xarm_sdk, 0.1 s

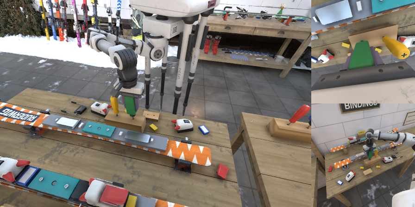R 675 183 159, -1 0 -100, 38 -92 0, 42. Base. Camera 1003 531 604, -61 -41 -67, -58 82 3
arm.set_servo_cartesian([674.6, 183.2, 158.7, -179.8, 0.8, 22.5])
arm.set_gripper_position(323)
base.move(0.0, 0.0, 0.0)

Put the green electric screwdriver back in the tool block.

arm.set_servo_cartesian([674.5, 183.2, 158.2, -179.8, 0.7, 22.5])
arm.set_gripper_position(423)
base.move(-0.1, -0.1, 0.0)
